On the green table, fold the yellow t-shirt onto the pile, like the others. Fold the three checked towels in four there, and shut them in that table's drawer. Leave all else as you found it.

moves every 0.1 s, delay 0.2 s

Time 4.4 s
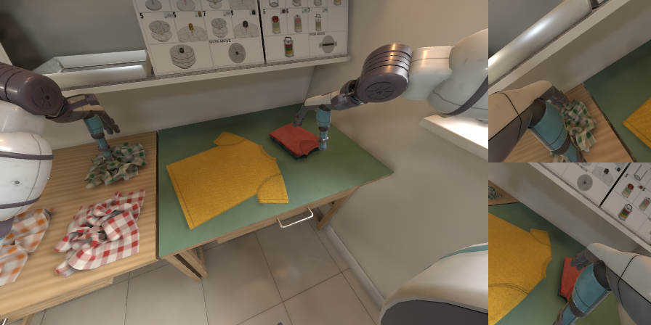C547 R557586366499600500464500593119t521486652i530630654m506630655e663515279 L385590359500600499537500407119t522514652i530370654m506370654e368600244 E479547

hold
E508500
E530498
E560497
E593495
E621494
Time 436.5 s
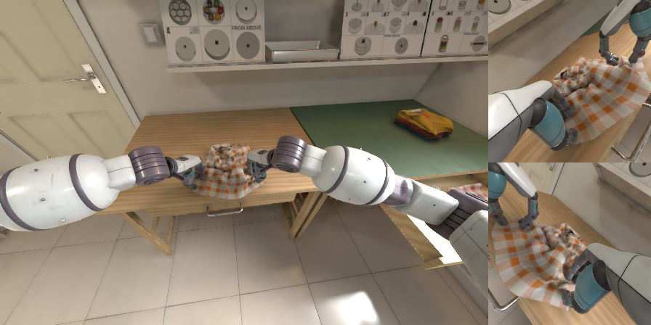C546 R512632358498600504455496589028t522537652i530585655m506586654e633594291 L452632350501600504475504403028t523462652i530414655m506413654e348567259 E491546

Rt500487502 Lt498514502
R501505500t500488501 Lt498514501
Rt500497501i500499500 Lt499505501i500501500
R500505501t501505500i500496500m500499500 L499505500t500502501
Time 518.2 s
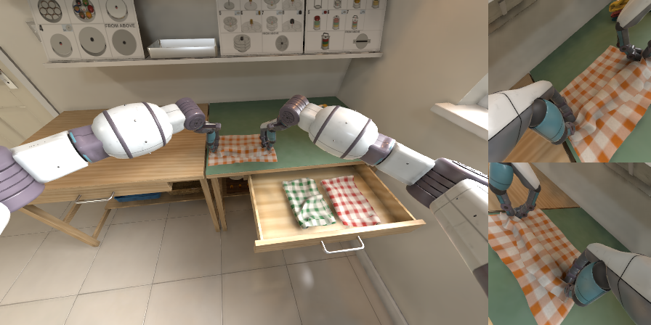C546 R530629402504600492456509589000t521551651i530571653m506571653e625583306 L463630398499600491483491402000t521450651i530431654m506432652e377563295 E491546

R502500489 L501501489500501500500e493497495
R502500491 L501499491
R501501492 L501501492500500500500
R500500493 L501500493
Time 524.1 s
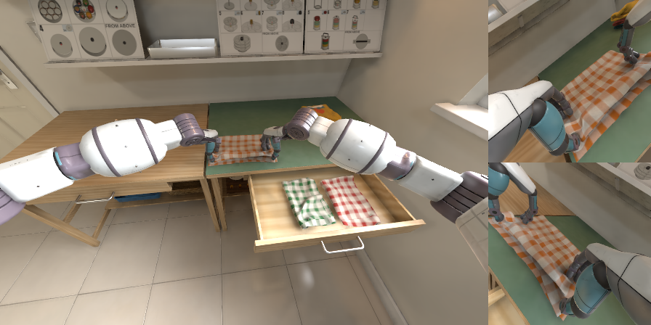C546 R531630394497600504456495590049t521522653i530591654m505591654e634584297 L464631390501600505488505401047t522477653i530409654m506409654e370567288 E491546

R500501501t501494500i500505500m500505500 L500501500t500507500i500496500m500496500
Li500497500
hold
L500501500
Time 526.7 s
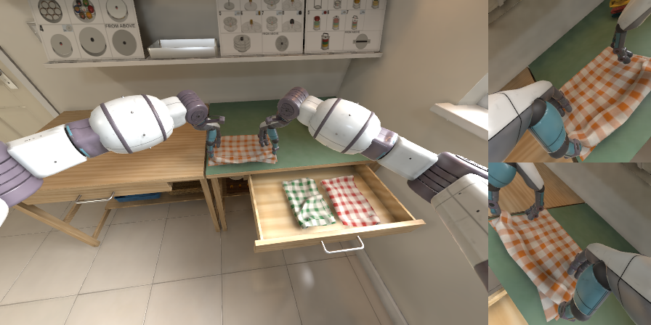C546 R529624396509598482457520588064t521515653i530600654m505600654e624580308 L465624392498598480488480403064t522485653i530400654m506400654e378560297 E491546

R489497513496501498500t500501500i500499500 L508499514496500501500t500498500i500501500
R490500510498501499500t500501500i500499500 L507499513t500498500i500501500
R491502509501502500500t500505500i500496500m500497500 L506502510t500494500i500504500m500503500
R492505507t500501500i500499500m500499500 L506505509t500498500i500502500
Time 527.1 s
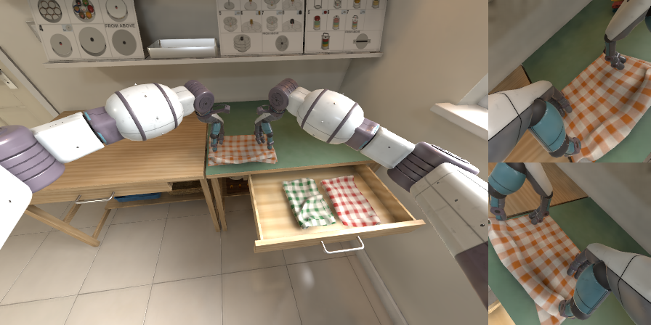C546 R525622401512596474459529586060t521518653i530598655m506600654e614578315 L468623397497596471489471405060t522482653i530402655m506401654e387557304 E491546

R493508506502501500500t500502500i500498500m500496500 L505508508502500500500m500501500
R494509506503501501500t500503500i500498500m500499500 L504508507503500500500t500494500i500505500m500503500
R495509505504501502500t500501500i500499500 L504509505504500500500t500499500i500502500
R496509503504501502500 L503509504505500499500t500496500i500503500m500502500
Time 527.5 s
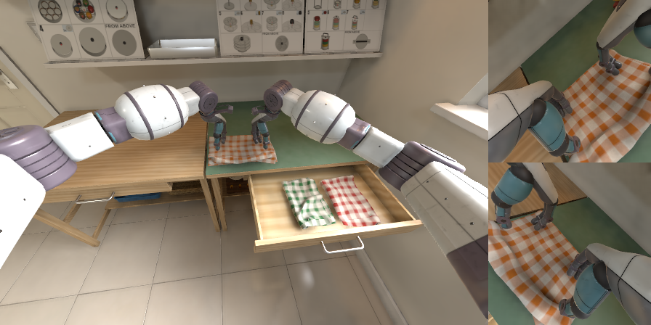C546 R521625404511596475461527588056t521520653i530596655m506597654e610579318 L471625402496596473489473404055t522479653i530404655m506403654e391558306 E491546

R497507502503501501500t500505500i500496500m500497500 L502507502t499502500i500499500m500501500
Rt499500500i500499500m500499500 Li500499500
Rt500502500i500498500
Rt500498500i500502500m500499500 Lt500501500
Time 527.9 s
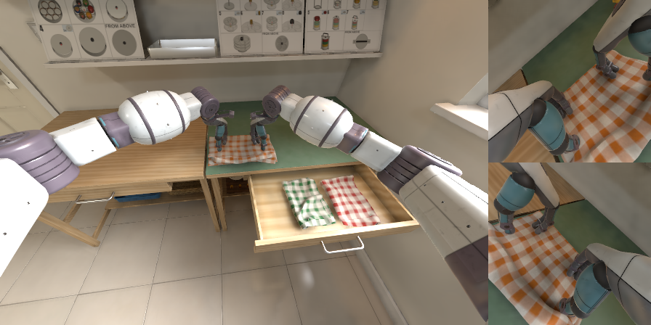C546 R519628406509597479461522589050t522523653i530593655m506595654e610581317 L472628403497597477489477403050t522476653i530407655m506406654e392561306 E491546

Rt500498500
hold
R500501500 L500501500
hold
R501502500
hold
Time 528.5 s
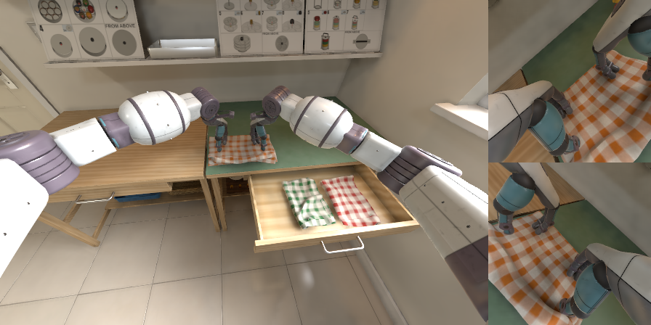C546 R519628406509597480461522590052t521522653i530594655m506594654e610582317 L472629403497597478489477403051t521478653i530406655m506406654e392561306 E491546

R500501500 L500501500
R500501501 L500501502
R500501503 L500501504
R499501506 L500501506
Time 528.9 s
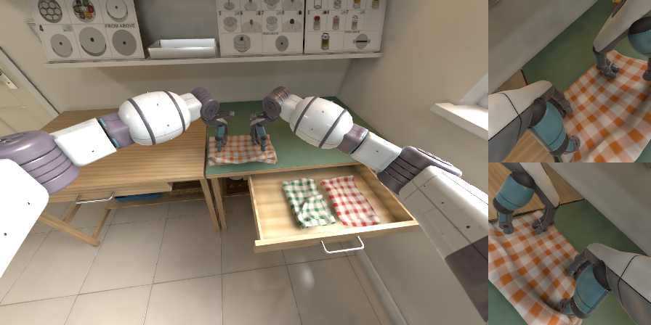C546 R519629406509597480461522590052t521522653i530594655m506594654e610582316 L472629403497597478489477403051t521478653i530406655m506406654e392561306 E491546

R499501507 L499501506
R499502506 L499501507
R499502506 L499501507
R499502506 L499501506
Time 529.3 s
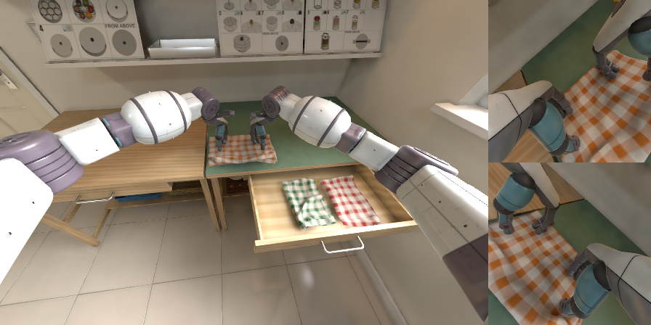C546 R519629408509597480461522590052t521522653i530593654m506594654e608582317 L472629406497597477488477403051t521478653i530406655m506406654e393562306 E491546

R500502507 L499501506
R500502507i500503500 L500501506
R500502507i500504501m500501501 L500501507
R500503506 L499501507
